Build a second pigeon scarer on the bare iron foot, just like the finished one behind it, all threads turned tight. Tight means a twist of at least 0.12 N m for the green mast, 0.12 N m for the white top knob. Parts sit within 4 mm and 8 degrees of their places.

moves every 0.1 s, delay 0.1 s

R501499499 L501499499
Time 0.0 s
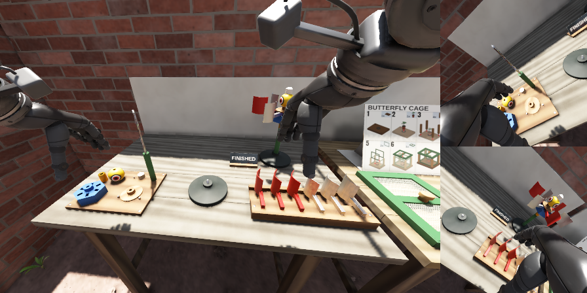C529 R534535310500600500504500600096t515488623i521606624m504606625r487607622l472604602e606513265 L422547322500600500496500400096t515512623i521394624m504394625r487393622l472396602e371543256 E502519

R501497498 L501497498
R501492497e499500505 L501492498e501498502
R501486497501500500500e498497507 L501484497501500500500e502494503
R501479497e498492506 L501478497e503487503
R501475497e497487504 L501474497e504483502
R501470498e495484503 L501470498e505479504
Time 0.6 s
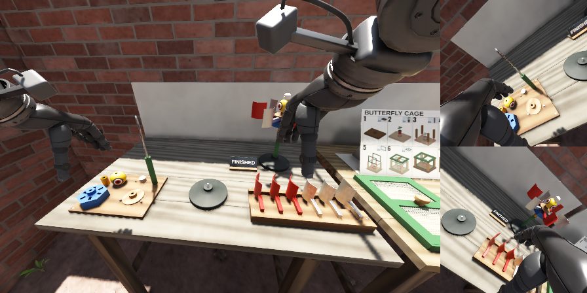C528 R534536312500600501504499600096t515488623i521606624m504606625r487607622l472604602e605516269 L422547324500600501496501400096t515512623i521394624m504394625r487393622l472396602e371545259 E502519

R501471499e495483503 L501470499e505479504
R501472500e496482501 L501472500e504478502
R501476499e497482500 L501476499e503479499
R501476499e498482499 L501476499e502479499
R501478498e498482499 L501477499e502480499
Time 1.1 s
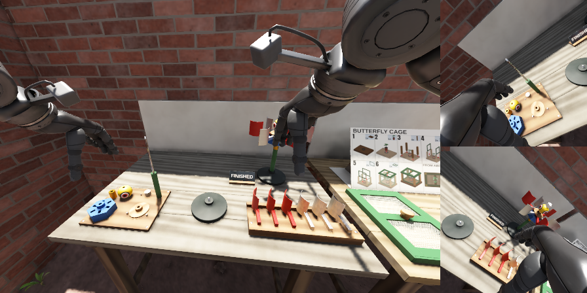C525 R534536319500600501504499600096t515488623i521606624m504606625r487607622l472604602e603521278 L422548332500600500496500400096t515512623i521394624m504394625r487393622l472396602e374548268 E502519

R501476499e498481499 L501475499e503479500
R501476500e497481500 L501475499e503479500
R501476500e497481500 L501476500e503479499
R501476500e497481500 L501477500e503479500
R501478499e498482500 L501478500e502480500
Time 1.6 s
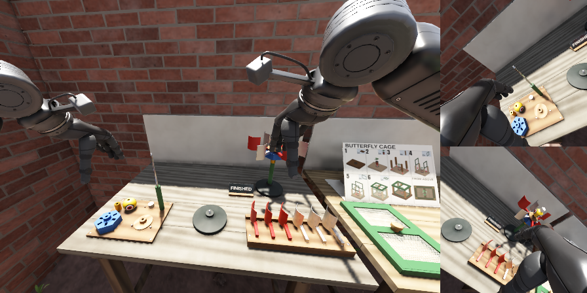C522 R535538325500600501504499600096t515488623i521606624m504606625r487607622l472604602e602525284 L423550338500600500496500400096t515512623i521394624m504394625r487393622l472396602e375551274 E502519

R501477499e498482500 L501477499e503480500
R501479499e498483501 L501478499e502481500
R501477500e497483502 L501476499e503480501
R501478500e498483502 L501477500e503481502
R501477500e497482502 L501476500e503480503
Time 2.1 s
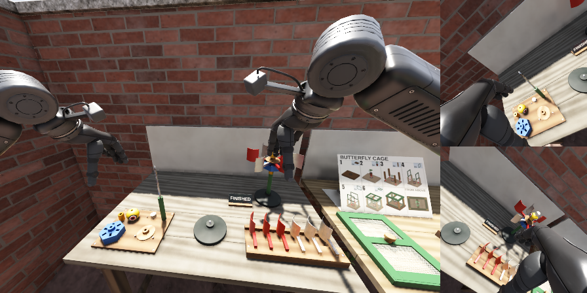C520 R535539330500600501504499600096t515488623i521606624m504606625r487607622l472604602e602529288 L423551342500600500496500400096t515512623i521394624m504394625r487393622l472396602e377554279 E502519

R501477500e497483503 L501477500e503481503
R501477500e496484504 L501477500e503481503
R501479499e497486505 L502479499e503484504
R501484499e498489506 L502483499e502486502
R501489499e498495506 L501489499e502492503
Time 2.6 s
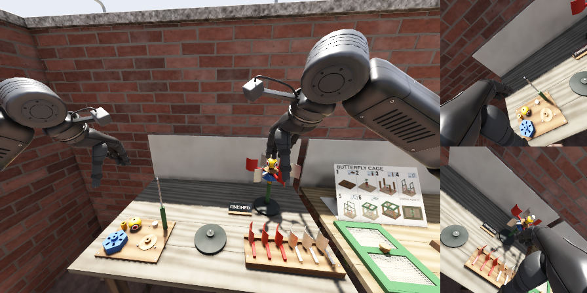C519 R535541333500600501504499600096t515488623i521606624m504606625r487607622l472604602e600533292 L423553345500600500496500400096t515512623i521394624m504394625r487393622l472396602e378557282 E502519

R502496500499500500500e497501505 L501495499499500500500e502498503
R501499499
hold
L501497498
hold
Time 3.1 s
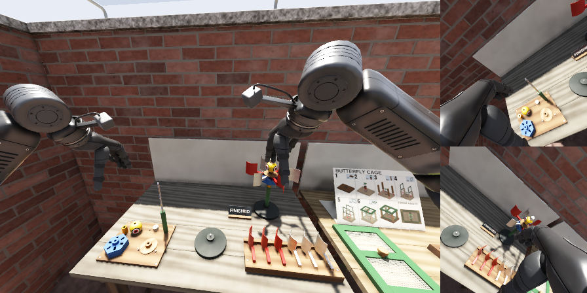C519 R535543333500600500504500600096t515488623i521606624m504606625r487607622l472604602e599536294 L423555346500600499496499400096t515512623i521394624m504394625r487393622l472396602e379559284 E502519

hold
B505503499
B515510498
B528518495
B540525494
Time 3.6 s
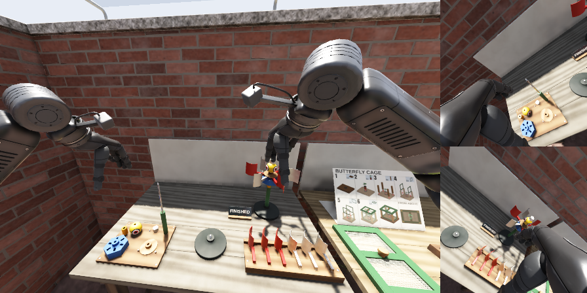C519 R535542334500600500504500600096t515488623i521606624m504606625r487607622l472604602e598536296 L423554346500600500496500400096t515512623i521394624m504394625r487393622l472396602e378559286 E502519

B548530492
B552532492
B553532491
B549530492
B541526493
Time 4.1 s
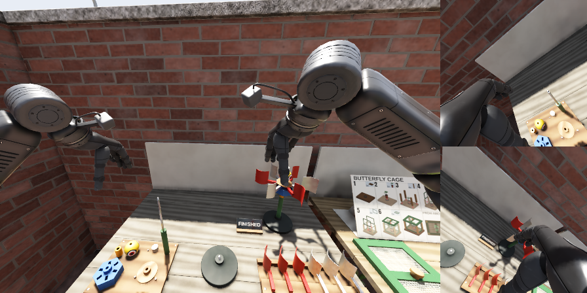C519 R535543333500600499504501600096t515488623i521606624m504606625r487607622l472604602e600536293 L423555346501600499496499400096t515512623i521394624m504394625r487393622l472396602e380559283 E502519

B531520495
B519512497
R503498495
hold
hold
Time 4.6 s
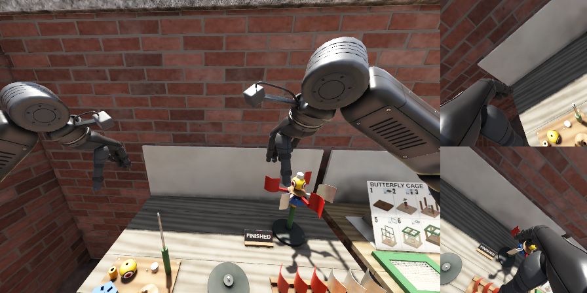C519 R536542332500600499504501600096t515488623i521606624m504606625r487607622l472604602e601536292 L424555344501600499496499400096t515512623i521394624m504394625r487393622l472396602e380559281 E502519

hold
hold
hold
hold
hold
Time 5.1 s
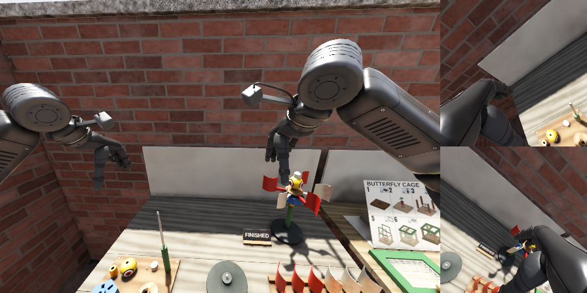C519 R535542333500600500504500600096t515488623i521606624m504606625r487607622l472604602e599536294 L423554346500600499496499400096t515512623i521394624m504394625r487393622l472396602e379559284 E502519

hold
L502498497 E500501
R502499499 E499514
E497542
E494575
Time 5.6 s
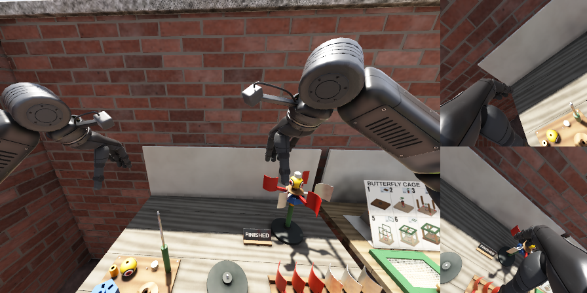C520 R535542333500600500504500600096t515488623i521606624m504606625r487607622l472604602e599536294 L423554346500600500496500400096t515512623i521394624m504394625r487393622l472396602e379559284 E502520

E492599
E491603
E493586
hold
hold
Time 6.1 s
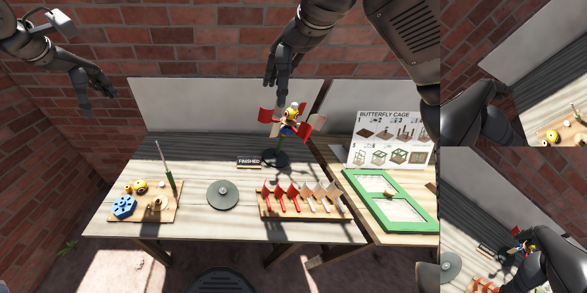C545 R531533338500600500500500600096t515488623i521606624m504606625r487607622l472604602e597527301 L419545346500600500500500400096t515512623i521394624m504394625r487393622l472396602e377550282 E500545

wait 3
R501499498
hold
hold
L500500499501499500500
L498503499502497501500e496500494
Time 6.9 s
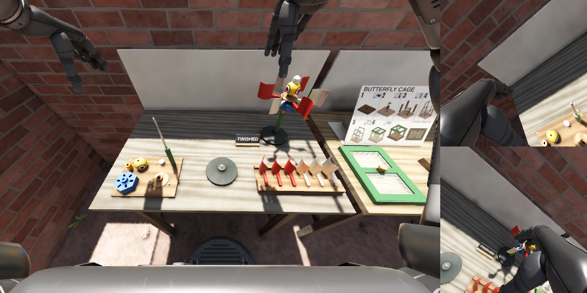C550 R530531339500600500500500600096t515488623i521606624m504606625r487607622l472604602e596525303 L418543346500600500500500400096t515512623i521394624m504394625r487393622l472396602e377548282 E500550

L495508499503495501500e491497485
L492513498504494502500e487496478
L489520497505492501500e484495470
L486527495505491500500e482498464
L484535492505491498500e482499458
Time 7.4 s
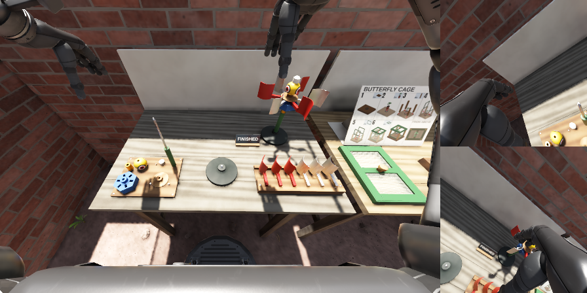C550 R530532339500600500500500600096t515488623i521606624m504606625r487607622l472604602e596525303 L415549346498600504508505400096t515512623i521394624m504394625r487393622l472396602e372547275 E500550

L485541487504491496500e483501454
L487546482503492494500e485503451
L491550477502492491500e487507448
L496551473501493488500e490511449
L502549470500494485500
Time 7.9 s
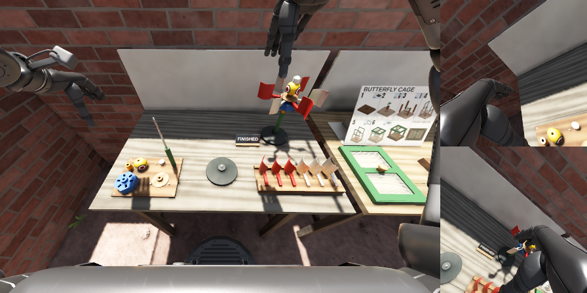C550 R530531339500600500500500600096t515488623i521606624m504606625r487607622l472604602e597525303 L408568341504599510522509403096t515512623i521394624m504394625r487393622l472396602e365548254 E500550

L507543470499495485500
Re500499500 L510537472499496485500e498512461
L512528476500497487500e500511469
L511520482500498489500e501509476
L508512488499498493500e502506486
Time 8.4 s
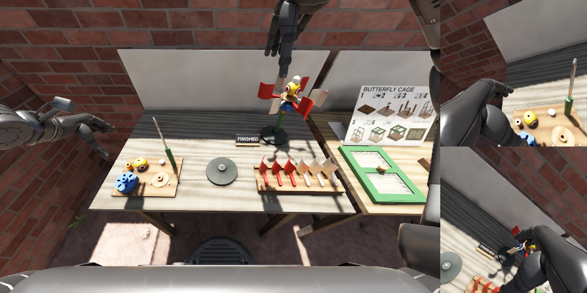C550 R530531339500600500500500600096t515488623i521606624m504606625r487607622l472604602e597525303 L412588328526596511532503405096t515512623i521394624m504394625r487393622l472396602e363554234 E500550

L504505495
L503500499500500499500
hold
L501499500
hold
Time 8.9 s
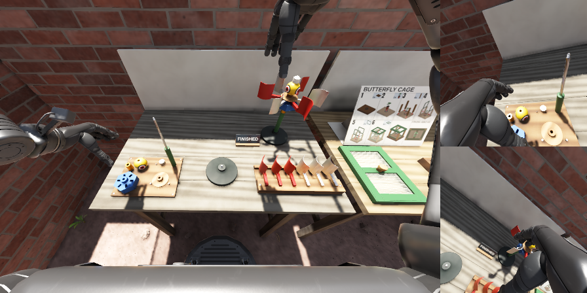C550 R530531339500600500500500600096t515488623i521606624m504606625r487607622l472604602e597525303 L414591325532594511533500406096t515512623i521394624m504394625r487393622l472396602e363555230 E500550

hold
hold
L502498499
hold
hold
L501498500
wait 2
R510509497500493500500t500505501i500495501m500495500r500495500l500497502e518504490 L507505502500495499500t500495501i500505501m500505500r500505500l500503502
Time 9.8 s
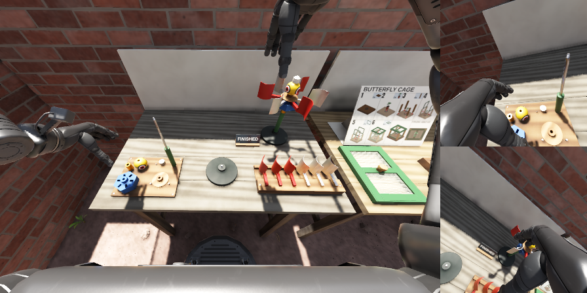C550 R530531339500600500500500600096t515488623i521606624m504606625r487607622l472604602e597525303 L414591325532594511533500406096t515512623i521394624m504394625r487393622l472396602e363555230 E500550

R521520493500484500500t500510501i500490501m500489500r500489500l500492504e536509478 L512513503501489498500t500490501i500510501m500511500r500511500l500508504
R535535489500474500500t500511501i500488501m500488500r500488500l500491504e555523465 L521524506502482496500t500489501i500512501m500512500r500512500l500509504
R543543486500468501500t500513500i500488500m500488500r500488500l501492504 L527530507503477495500t500487500i500512500m500512500r500512500l501508504
R546549484499464501500t500512500i500489500m500488500r500488500l501494503 L530535509504474494500t500488500i500511500m500512500r500512500l501506503
R546549484499463501500t500512500i500489500m500488500r500488500l500491502 L529534509504474494500t500488500i500511500m500512500r500512500l500509502
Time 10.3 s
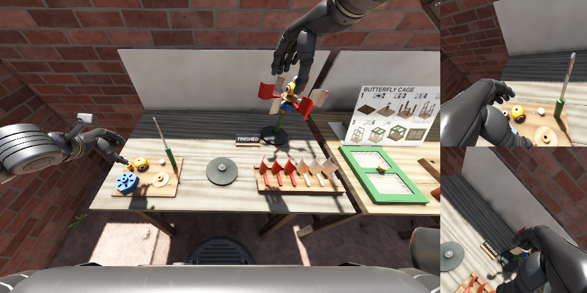C550 R540542336500600500472500596077t515501624i521592626m504593625r488593622l472595607e614533292 L420599327533592520551500414077t515499624i521408626m504407625r488406622l472405607e363553238 E500550

R545549484500462500500t500513500i500489500m500488500r500488500l500490502 L523528508504478495500t500489500i500511500m500512500r500512500l500510502
R545549485500462500500t500512500i500489500m500488500r500488500l500489500 L518521506504483496500t500490500i500504500m500502500r500505500l500507500
R544548484500463500500t500510500i500490500m500490500r500494500 L510511503503490498500t499500500m500501500l500498499
R544548484500463500500t500502500i500494500m500495500r500495500l499497498 Lt500499500i500502500m500503500r500502500l499500498
R544548484500463500500t500502500i500497500m500497500r500497500 Lt501488498i500509499m500506499l499503499
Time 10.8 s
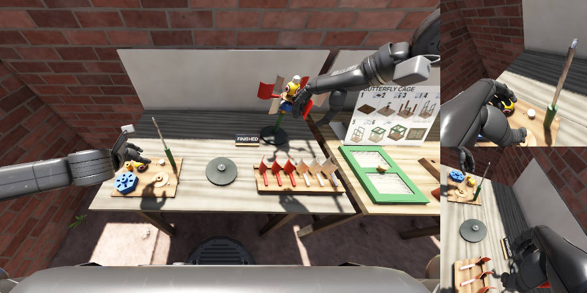C550 R561566328500600499422500563040t515519624i521575626m504574625r488575622l473579610e632551268 L429611331531588535575500434050t515484624i521420626m504419625r488420622l473417610e366553260 E500550

R543547484500463500500i500498500r500497500l500495500 Lt500499500i500502500m500502500l500500499
R538541486500467500500t501512498i500493499m500496499 Lt500492499i500505500m500503500l500502500
R532534489501473500500t500501500i500499500m500499500 Lt499505500i500497500m500499500
R523525493501480500500t500499500i500502500l500499500 Lt500504500
R516518495500486500500m500502500 Lm500499500
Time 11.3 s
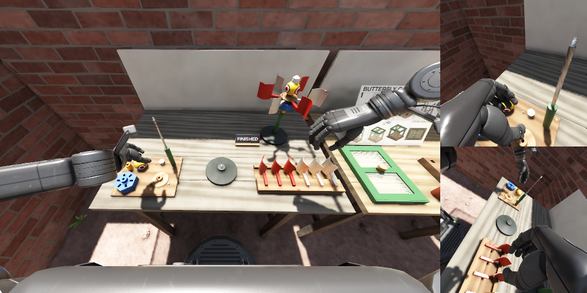C550 R579586322500600500401500515027t516526624i521568625m504570625r488572622l473574609e636555255 L429611331531588536576500434039t515479624i521426625m504424625r488422622l472419609e366553261 E500550

R508509497500491499500m500501500
R503503499
R500500500500499499500
hold
hold
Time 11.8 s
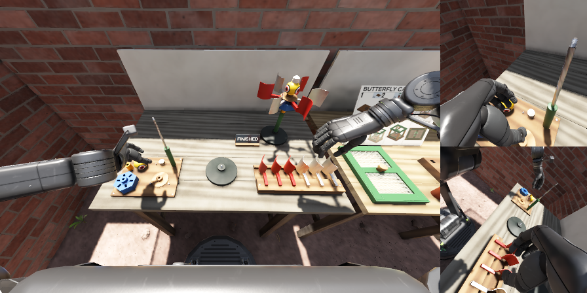C550 R584591320500600500400500501034t515522624i521571625m504571625r488572622l472574609e636556254 L429611331531588536576500434046t515484624i521423625m504423625r488422622l472420609e366553261 E500550

hold
hold
R499498500 L498501500
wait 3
L505506506
L511512513
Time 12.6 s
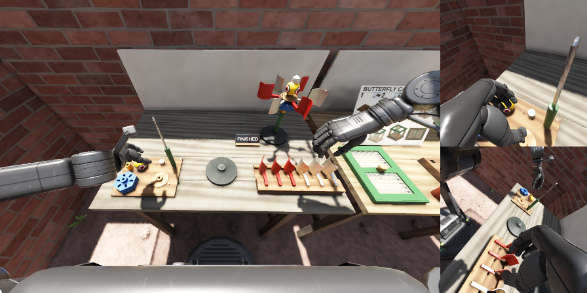C550 R584591320500600500400500501034t515522624i521571625m504571625r488572622l472574609e636556254 L429611331531588536576500434046t515484624i521423625m504423625r488422622l472420609e366553261 E500550

L519521521
L523524526e520504545
L521521524e520503540
L516513518e517504529
L508505509
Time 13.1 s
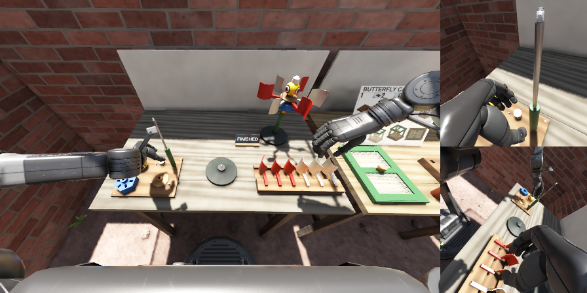C550 R584591320500600500400500501034t515522624i521572625m504571625r488572622l472574609e636556254 L438620341531588536575500434046t515484624i521423625m504423625r488422622l472420609e372555276 E500550

hold
R499498499
L499499499
hold
L502501502499499500500t500495500i500504500m500505500r500505500l500505500
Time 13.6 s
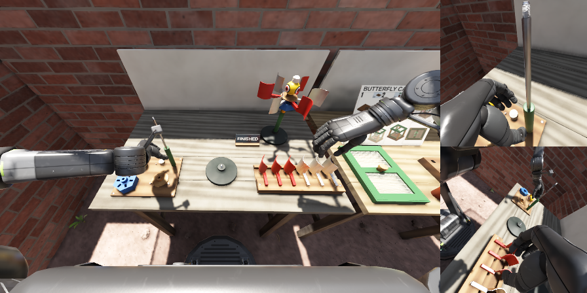C550 R584590320500600500400500501034t515522624i521572625m504571625r488572622l472574609e636556254 L439621342531588536576500434046t515484624i521423625m504423625r488422622l472420609e374556280 E500550

L505501506
L508502509i500504500m500505500r500505500l500505500
L508502510t500496500i500504500m500505500r500505500l500505500
L508502509i500504500m500505500r500505500l500505500
L505501507t500497500i500504500m500505500r500505500l500505500
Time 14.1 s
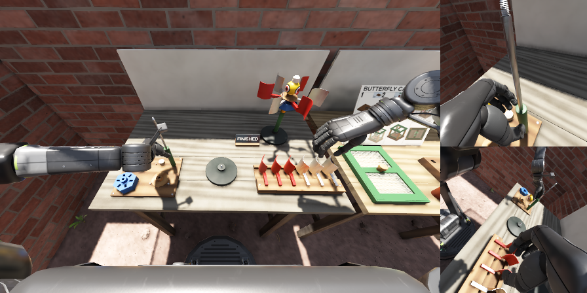C550 R584591320500600500400500501034t515522624i521572625m504571625r488572622l472574609e636556254 L442622346530589535576500435034t515478624i521428625m504430625r488429622l472427609e377556284 E500550

L503500504t500497500i500504500m500505500r500505500l500505500
Lt500497500i500504500m500505500r500505500l500505500
Lt500496500i500504500m500505500r500505500l500505500
Lt500496500i500504500m500505500r500505500l500506500
Lt500496500i500504500m500505500r500505500l501506500
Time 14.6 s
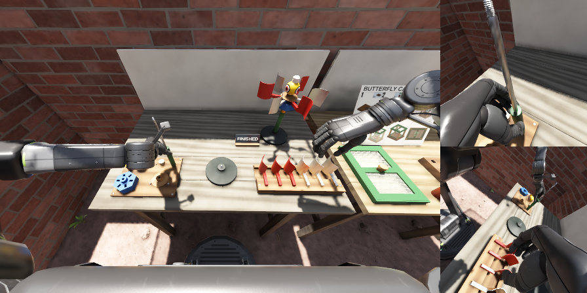C550 R584591320500600500400500501034t515522624i521572625m504571625r488572622l472574609e636556254 L443622347530589535576500435022t515474624i521435625m504438625r488437622l472435609e379556286 E500550

Lt500496500i500504500m500505500r500505500l501506500
Lt500499500i500504500m500501500r500505500l500506500
Lt500501500i500502500m500499500r500505500l500505500
Lt500493498i500502499m500502499r500502500l500501500
Lt501486496i500505498m500504498
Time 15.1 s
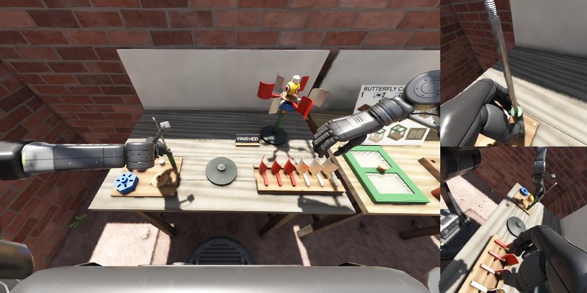C550 R584591320500600500400500501034t515522624i521572625m504571625r488572622l472574609e636556254 L443622347530589535576500435019t515473624i521438626m504440626r488445622l472444609e379556286 E500550

L500497499t500489498i500503499m500504499
L500492499t501490497i500505498
L500483499t501489497i499506498m500505498
L499473500i499507498m500506498r500501500l500501500
L508466499t501488497i499508498e501482503
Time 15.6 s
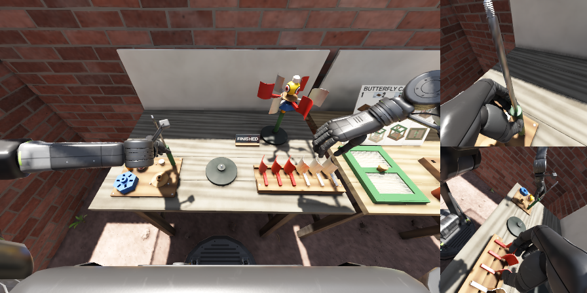C550 R584591320500600500400500501034t515522624i521572625m504571625r488572622l472574609e636556254 L443619347530589535576500435015t515470624i521438625m504441626r488445622l472443609e378556285 E500550

L524464497500501501500t501486497i500509498m501506498
L543470495t501484495i500509497m501506497
L556483493499501502500i500510497
L562494493499501501500m500507497e553497548
L565499492499501501500e561499547
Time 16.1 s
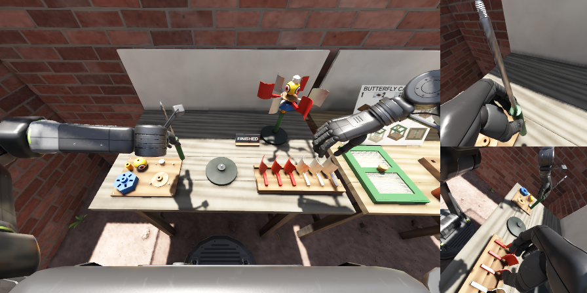C550 R584590320500600500400500501034t515522624i521572625m504571625r488572622l472574609e636556254 L459606345529589534575501434015t516469624i521438625m504441626r488446622l472444609e386550295 E500550

L564499492500502501500e562501540
L564499492500502502500e565506535
L562499492e566506528
Re500502500 L559503492499501501500e564507522
L549505493e552505515
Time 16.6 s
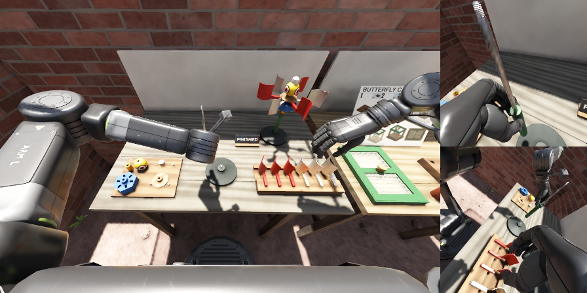C550 R584592320500600500400500501034t515522624i521572625m504571625r488572622l472574609e635557254 L489609342527590533574502433014t516469624i521438626m503441626r488446622l472444609e415552313 E500550

L532510495e537509508
L514506497
hold
L499502499
hold
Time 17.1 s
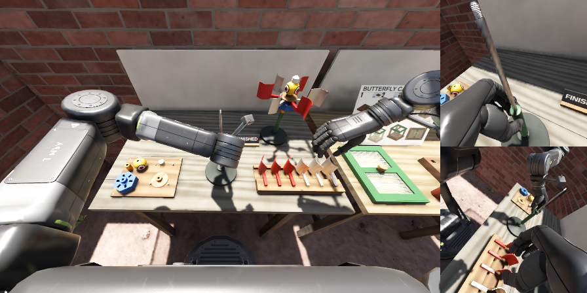C550 R583591320500600500400500501034t515522624i521572625m504571625r488572622l472574609e635556254 L500610341527591532574502432014t516469624i521438626m503441626r488446622l472444609e430554317 E500550

hold
hold
hold
L498497498
hold
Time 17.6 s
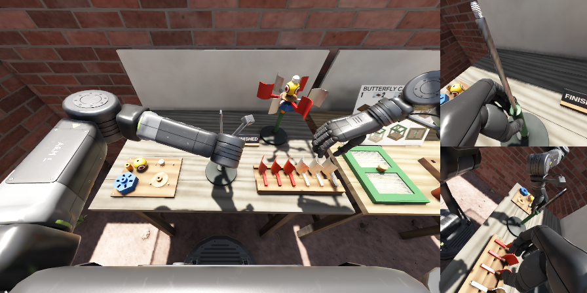C550 R583591320500600500400500501034t515522624i521572625m504571625r488572622l472574609e635556254 L501611341528591532574502432014t516469624i521438626m503441626r488446622l472444609e430554317 E500550

hold
hold
hold
Le500506500
Le497519499
Le497532497
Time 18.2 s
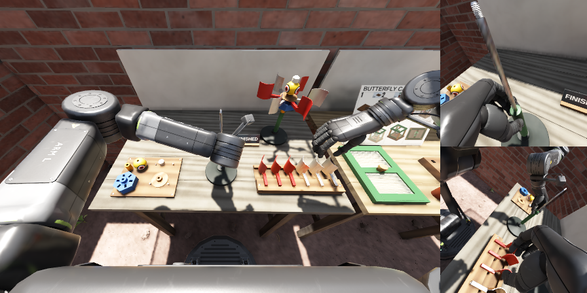C550 R584591320500600500400500501034t515522624i521572625m504571625r488572622l472574609e635556254 L500610341528590532574502432014t516469624i521438626m503441626r488446622l472444609e430554317 E500550

Le497538495
Le499540493
Le500531494
Lt500485496i499511496
hold
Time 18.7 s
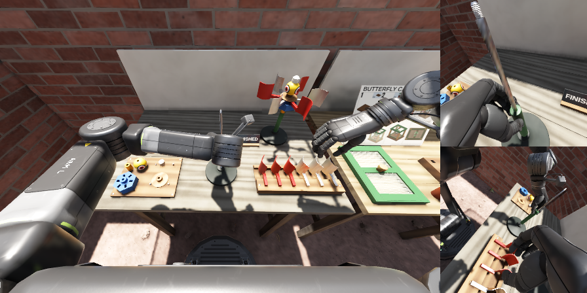C550 R584591320500600500400500501034t515522624i521572625m504571625r488572622l472574609e635556254 L500610341528591532574502432014t516469624i521438626m503441626r488446622l472444609e429570315 E500550

hold
L498499498501500501500
L497499497501500502500
L497500497
L498501498
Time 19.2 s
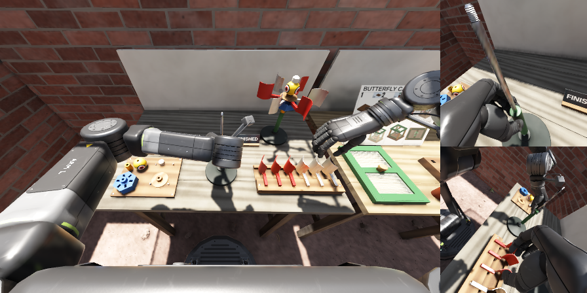C550 R584591320500600500400500501034t515522624i521572625m504571625r488572622l472574609e635556254 L500610340526591533574504432015t515470624i521439625m503442626r488446622l472444609e429571315 E500550

L499501499
hold
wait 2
L499498500499500499500
L498498500497500498500
L498500501496500498500
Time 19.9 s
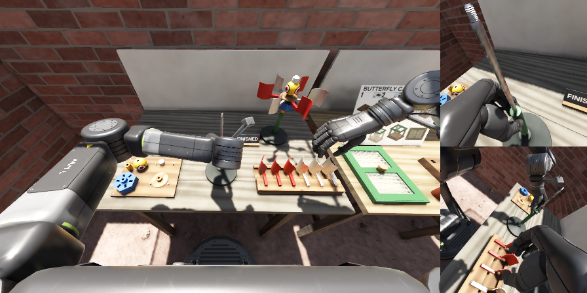C550 R584591320500600500400500501034t515522624i521572625m504571625r488572622l472574609e635556254 L500611340526591533573503432015t515470624i521439625m503442626r488446622l472444609e429571315 E500550

L498502500
L499504499
L499505499
L499505499
L499504499
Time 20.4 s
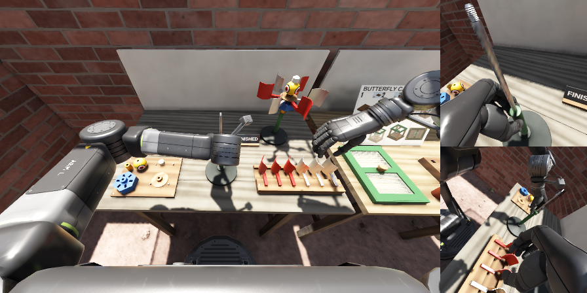C550 R584591320500600500400500501034t515522624i521572625m504571625r488572622l472574609e635556254 L500613341527592530574500432015t515470624i521439625m503442626r488446622l472444609e428572314 E500550

L499503499
L499501499500500500500
hold
hold
L499499500
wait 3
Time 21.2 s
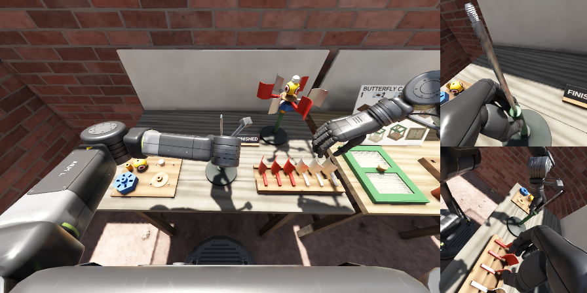C550 R583591320500600500400500501034t515522624i521572625m504571625r488572622l472574609e635556254 L500614341527592529573500432015t515470624i521439625m503442626r488446622l472444609e428573314 E500550

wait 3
L499499499
L499499499500501500500
L498500500500505500500
L498500500500511500500
L497501501500520500500
L497501502500530500500e463488492
L497501504500544500500
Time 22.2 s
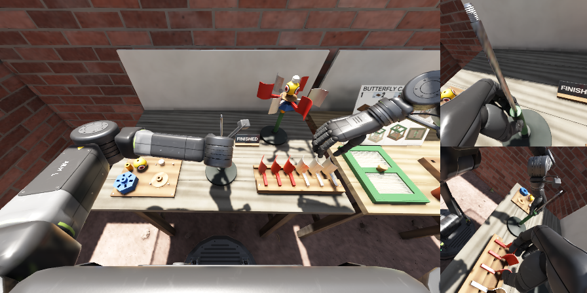C550 R583591320500600500400500501034t515522624i521572625m504571625r488572622l472574609e635556254 L500614341532592524561500420015t515470624i521439625m503442625r488446622l472444609e423572314 E500550

L497501505499556500500e439480478
L497502505499562500500t501483495i499509497e444477476
L498502504499561500500e458470481
L499501504500552499500e476470489
L500501503500541499500e492474497
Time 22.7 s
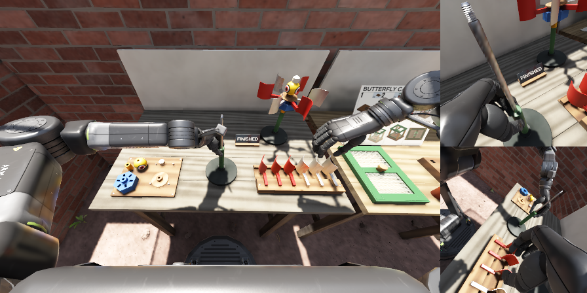C550 R584591320500600500400500501034t515522624i521572625m504571625r488572622l472574609e636556254 L500614342538592490477498403014t517470625i520439625m503442625r488446622l472444609e400562305 E500550

L500501502500534499500
L500501502500532499500t498483494m501506497
L500501503500532499500
L500500503500532499500e510522505
L501500502500533500500
